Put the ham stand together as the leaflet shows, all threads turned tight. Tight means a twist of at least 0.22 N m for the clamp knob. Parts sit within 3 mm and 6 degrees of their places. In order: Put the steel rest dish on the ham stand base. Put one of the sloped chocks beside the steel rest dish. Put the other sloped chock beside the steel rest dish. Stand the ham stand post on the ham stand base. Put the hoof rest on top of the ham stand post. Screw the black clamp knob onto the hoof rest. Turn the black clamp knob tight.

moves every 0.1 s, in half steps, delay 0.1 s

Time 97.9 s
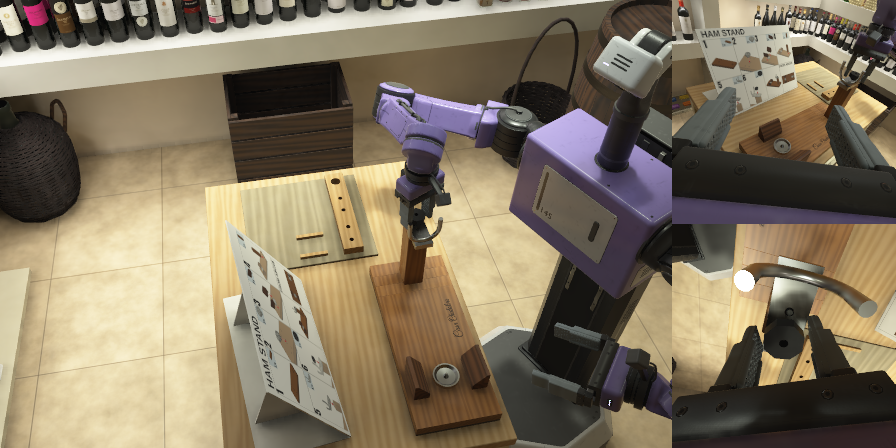C547 R539774503500600500419501441048e530752579 L582744401417519552553499585094e705757396

R500500500500600500460
R500500500501640502461e510462517
R500500500500652500500
R501500502500656500500
R501500502500656500500e514458513
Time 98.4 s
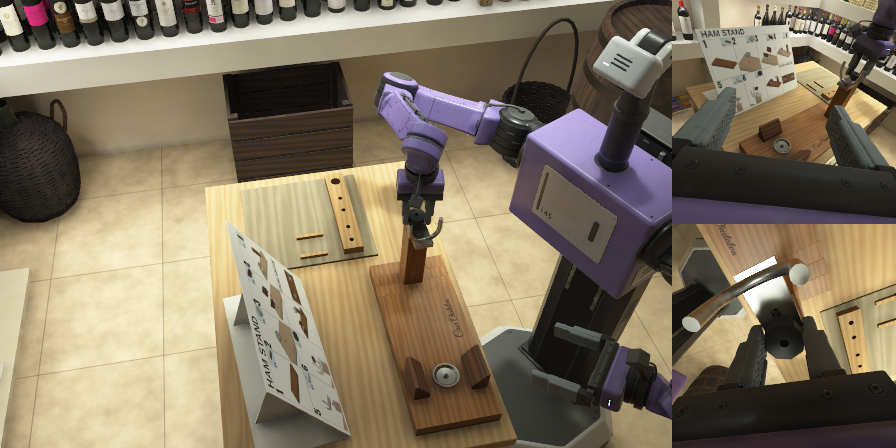C547 R539774503500600500401500512038e531747582 L582744401417519552553499585094e705757396

R501500502502656499500
R500500500502656499500e512464509
R502500499502658499500
R502500499502658499500
R502500499502658499500e516464507
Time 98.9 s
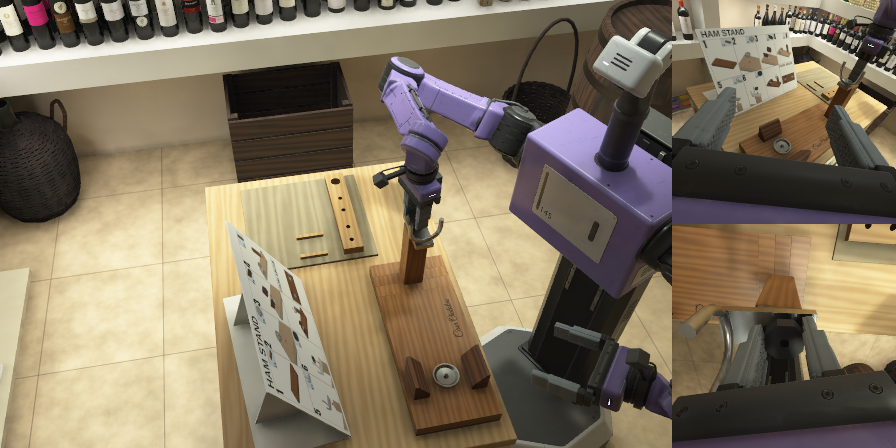C547 R539774503500600500467500594038e534739585 L582744401417519552553499585094e705757396

R503500501500656500500
R503500501500656500500
R502500499500656500500e517464506
R502500499499658498500
R502500499499658498500
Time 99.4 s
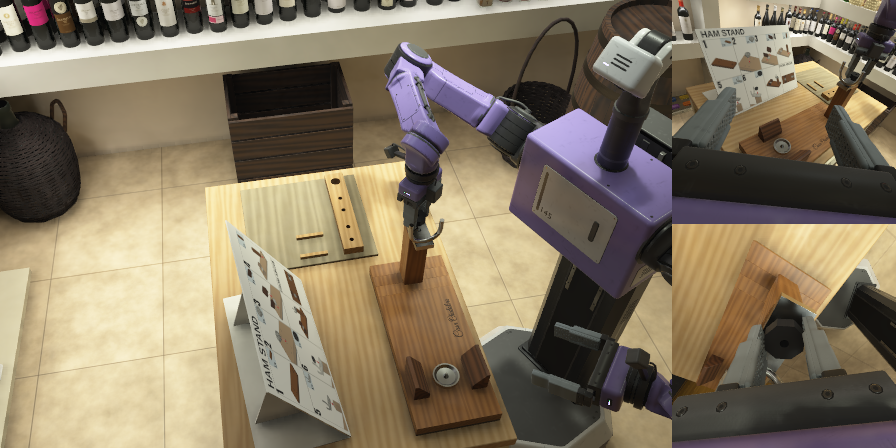C547 R539774503499600500570500571038e538731586 L582744401417519552553499585094e705757396

R502500499499658498500e521464504
R502500499500658500500
R502500499501656497500
R500500500501656497500e528456500
R500500500499656498500
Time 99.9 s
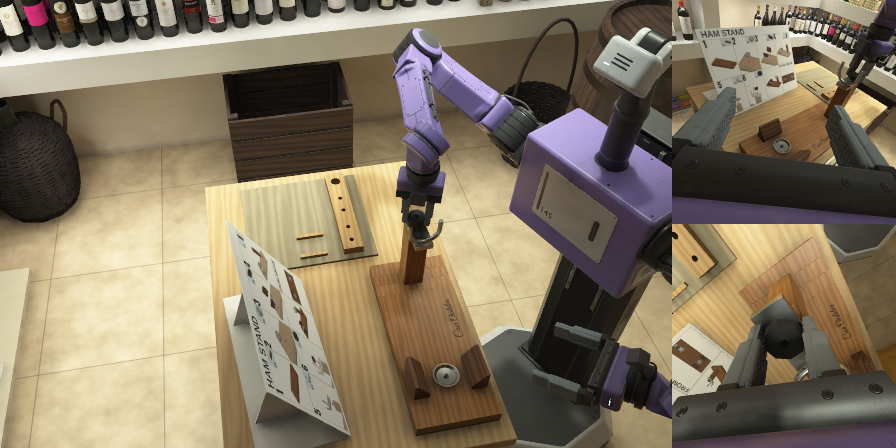C547 R539774503499600501595501468038e543723587 L582744401417519552553499585094e705757396

R500500500499658498500e533456497
R502500499499658498500
R500500500499658498500e529464495
R499500498499658498500e519478496
R499500498500648500500e514484496
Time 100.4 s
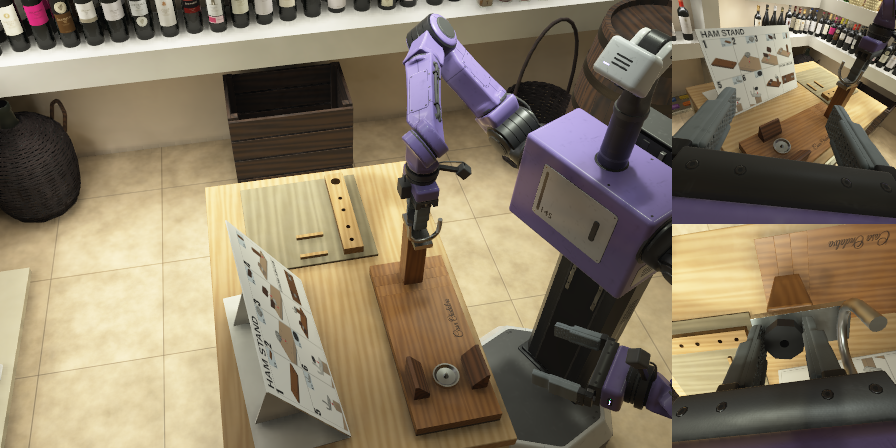C547 R540774504500600501513501401038e550713586 L582744401417519552553499585094e705757396

R499500498500608500500
hold
hold
hold
hold
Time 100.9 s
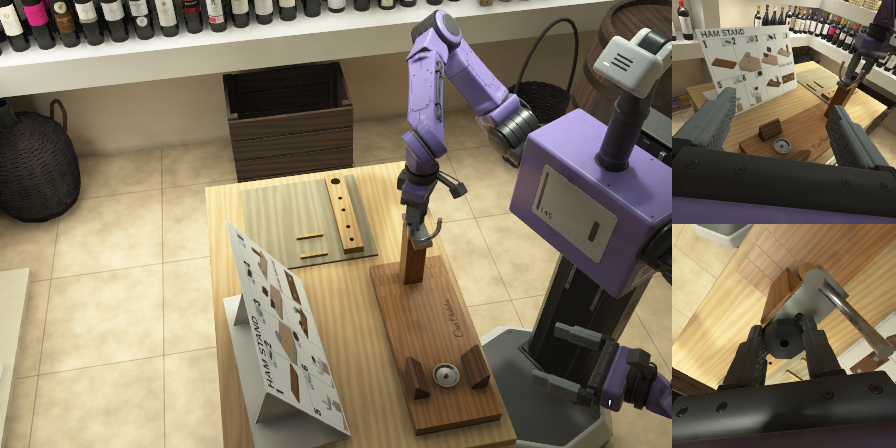C547 R539774503500600501456501410038e552710585 L582744401417519552553499585094e705757396

hold
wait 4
R498500501499454498510
R498500501499406498500e468538509
R498500501499368498500
R498500501498354501500e458554508
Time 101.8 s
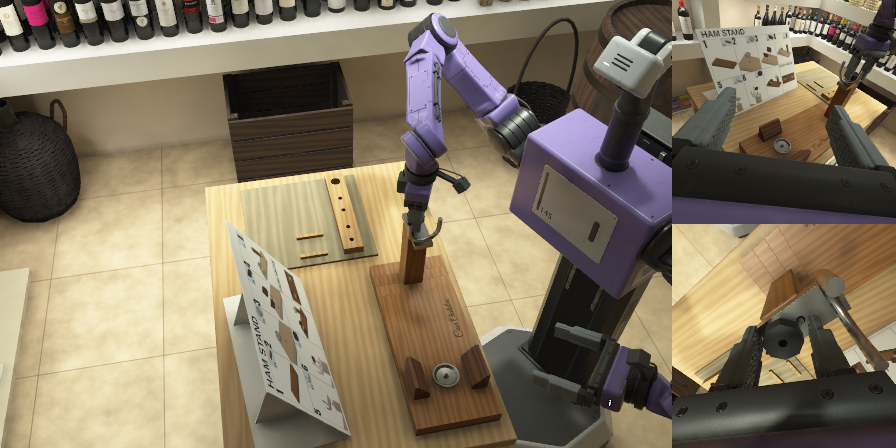C547 R539774503501600501485501401048e550712586 L582744401417519552553499585094e705757396

R500500500498350501500
R500500500500350500500e466548501
R500500500500350500500
R500500500500350500500
R500500500500350500500e474542499
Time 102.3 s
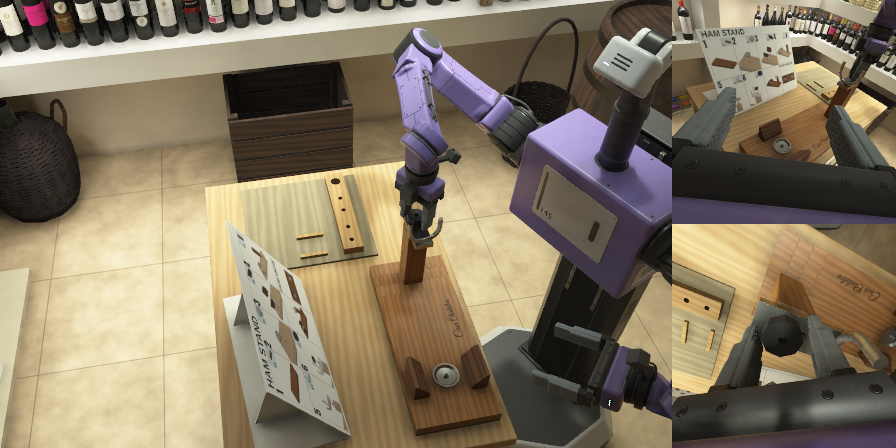C547 R539774503500600500579500438048e543722587 L582744401417519552553499585094e705757396

R500500500500348500500
R500502500500348500500
R500502500500350500500e479540496
R500500500500350500500
R500500500499350498500
